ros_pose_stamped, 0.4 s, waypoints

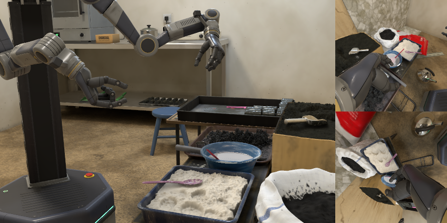R 577 167 334, 34 94 -9, -1 -10 -100, 13, tips 15 27 124, 16 66 125, 6 44 74, -10 40 66, -22 39 60. L 295 587 358, 3 -58 -82, -97 -20 11, 56, tips 15 -11 124, 24 -83 125, 6 -82 125, -10 -40 66, -21 -39 60. Camera 1610 -148 538, -89 39 -24, 41 91 -3
right_pose: {position: {x: 0.5775, y: 0.1673, z: 0.3337}, orientation: {x: -0.729, y: 0.118, z: -0.126, w: 0.662}}
right_gripper: {position: 0.0135}
right_thumb: {thumb_x: 0.0149, thumb_y: 0.0265, thumb_z: 0.1245}
right_index: {index_x: 0.0156, index_y: 0.0665, index_z: 0.1250}
right_middle: {middle_x: 0.0061, middle_y: 0.0435, middle_z: 0.0742}
right_ring: {ring_x: -0.0099, ring_y: 0.0402, ring_z: 0.0660}
right_little: {little_x: -0.0215, little_y: 0.0389, little_z: 0.0595}
left_pose: {position: {x: 0.2949, y: 0.5866, z: 0.3576}, orientation: {x: 0.748, y: -0.590, z: 0.199, w: 0.228}}
left_gripper: {position: 0.0564}
left_thumb: {thumb_x: 0.0149, thumb_y: -0.0110, thumb_z: 0.1241}
left_index: {index_x: 0.0238, index_y: -0.0825, index_z: 0.1252}
left_middle: {middle_x: 0.0058, middle_y: -0.0821, middle_z: 0.1253}
left_ring: {ring_x: -0.0100, ring_y: -0.0401, ring_z: 0.0662}
left_little: {little_x: -0.0209, little_y: -0.0389, little_z: 0.0597}

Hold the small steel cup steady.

right_pose: {position: {x: 0.5774, y: 0.1674, z: 0.2406}, orientation: {x: -0.729, y: 0.119, z: -0.126, w: 0.662}}
right_index: {index_x: 0.0155, index_y: 0.0669, index_z: 0.1251}
right_middle: {middle_x: 0.0062, middle_y: 0.0435, middle_z: 0.0738}
right_ring: {ring_x: -0.0099, ring_y: 0.0404, ring_z: 0.0666}
right_little: {little_x: -0.0213, little_y: 0.0389, little_z: 0.0596}
left_pose: {position: {x: 0.2939, y: 0.5868, z: 0.2638}, orientation: {x: 0.748, y: -0.590, z: 0.199, w: 0.228}}
left_gripper: {position: 0.0569}
left_thumb: {thumb_x: 0.0151, thumb_y: -0.0105, thumb_z: 0.1242}
left_index: {index_x: 0.0238, index_y: -0.0832, index_z: 0.1252}
left_ring: {ring_x: -0.0101, ring_y: -0.0401, ring_z: 0.0664}
left_little: {little_x: -0.0205, little_y: -0.0388, little_z: 0.0597}
